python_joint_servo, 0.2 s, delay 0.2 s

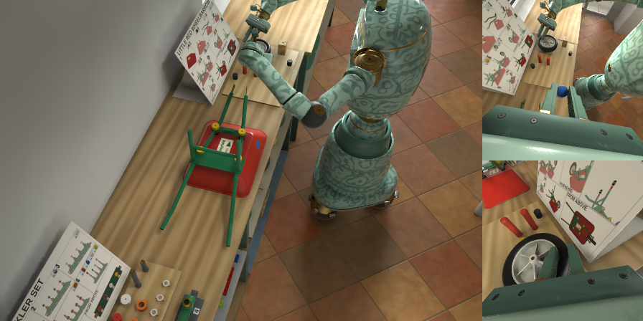R joints 76 37 -83 69 -65 46 -79, 640 -119 885, 30 78 -55, 93 -35 1, 21. L joints 96 67 -61 93 -87 113 -92, 469 290 1157, 0 -71 -71, -100 0 0, 20. Torso joints 291. Base. Camera 137 1633 2391, 17 -57 -80, -96 -29 0
right.servo_j([1.335, 0.642, -1.440, 1.197, -1.142, 0.802, -1.378])
right.gripper.move(0.021)
left.servo_j([1.675, 1.175, -1.056, 1.621, -1.527, 1.976, -1.599])
left.gripper.move(0.020)
torso.move(0.291)
base.move(0.000, 0.000, 0.000)

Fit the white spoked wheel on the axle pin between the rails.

right.servo_j([1.507, 0.710, -1.481, 1.330, -1.189, 0.853, -1.197])
right.gripper.move(0.000)
left.servo_j([1.673, 1.176, -1.057, 1.622, -1.526, 1.974, -1.599])
left.gripper.move(0.000)
